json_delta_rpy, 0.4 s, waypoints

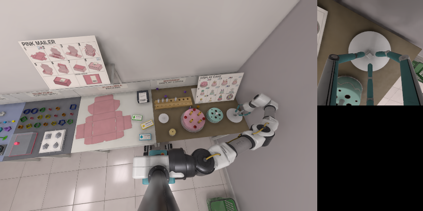R 423 -774 54, -1 0 -100, -100 -2 1, 36, tips 0 -24 200, 21 12 199, -21 12 200. Base. Camera 46 -16 1113, 42 0 -91, -3 -100 -1

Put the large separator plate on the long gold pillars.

{"arm": {"position": {"x": 0.1, "y": -1.2, "z": -3.1}, "rotation": {"roll": -0.3, "pitch": -0.2, "yaw": -0.1}, "thumb": {"thumb_x": 0.0, "thumb_y": -0.6, "thumb_z": 0.0}, "index": {"index_x": 0.3, "index_y": 0.1, "index_z": 0.1}, "middle": {"middle_x": 0.1, "middle_y": 0.5, "middle_z": 0.1}}, "base": {"forward": 0.1, "left": 0.0, "turn_left": 0.0}}
